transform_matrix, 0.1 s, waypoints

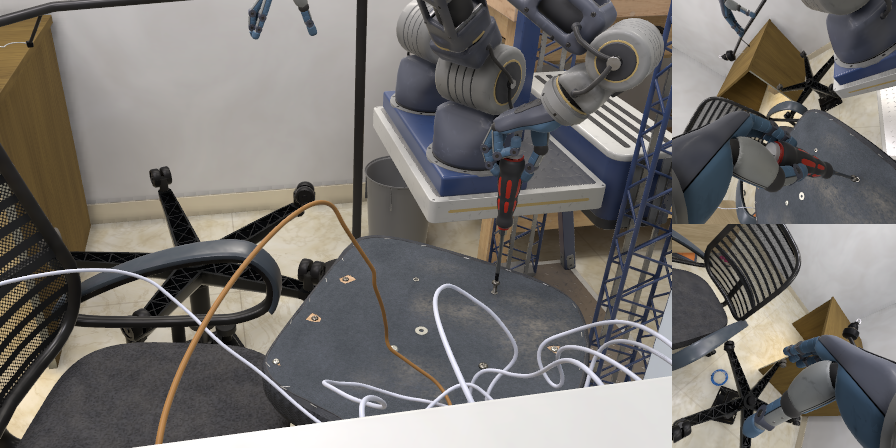R 521 7 951, 0 0 -100, 100 0 0, 81, tips 13 -10 103, 18 89 104, 3 90 105, -11 90 102. L 259 425 865, 4 -2 -100, -73 69 -4, 21, tips 13 -21 104, 20 -53 105, 6 -55 105, -8 -36 47. Camera 650 1224 1289, -16 -84 -51, -98 18 1
right matrix: 0.000 1.000 -0.002 0.521 1.000 0.000 0.000 0.007 0.000 -0.002 -1.000 0.951; gripper: 0.081; thumb: 0.013 -0.010 0.103; index: 0.018 0.089 0.104; middle: 0.003 0.090 0.105; ring: -0.011 0.090 0.102
left matrix: -0.686 -0.727 0.039 0.259 -0.728 0.685 -0.024 0.425 -0.009 -0.045 -0.999 0.865; gripper: 0.021; thumb: 0.013 -0.021 0.104; index: 0.020 -0.053 0.105; middle: 0.006 -0.055 0.105; ring: -0.008 -0.036 0.047

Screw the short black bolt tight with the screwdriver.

right matrix: -0.001 1.000 0.000 0.521 1.000 0.001 0.000 0.008 0.000 0.000 -1.000 0.952
left matrix: -0.995 0.099 -0.001 0.257 0.098 0.994 -0.045 0.428 -0.004 -0.044 -0.999 0.865; gripper: 0.006; thumb: 0.013 -0.043 0.097; index: 0.019 -0.049 0.104; middle: 0.004 -0.038 0.097; ring: -0.008 -0.036 0.048
